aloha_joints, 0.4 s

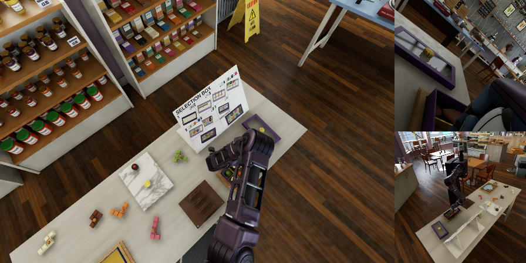R joints -43 101 -18 110 59 -81 173, 160 -535 70, -17 -19 -97, -63 -73 26, 0, tips 18 37 68, 15 40 105, 5 36 63, -8 34 56, -19 33 50. Torso joints 770. Base. Camera 152 -210 1008, 26 -35 -90, -88 -48 -6
[-0.753, 1.766, -0.314, 1.925, 1.022, -1.417, 3.015, 0.00, 0.018, 0.037, 0.068, 0.015, 0.040, 0.105, 0.005, 0.036, 0.063, -0.008, 0.034, 0.056, -0.019, 0.033, 0.050, 0.770, 0.000, 0.000, 0.000]

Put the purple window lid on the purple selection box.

[-1.075, 1.739, -0.007, 1.863, 1.010, -1.414, 3.020, 0.00, 0.019, 0.037, 0.068, 0.015, 0.040, 0.105, 0.005, 0.036, 0.063, -0.008, 0.034, 0.056, -0.018, 0.033, 0.050, 0.767, 0.000, 0.000, 0.000]
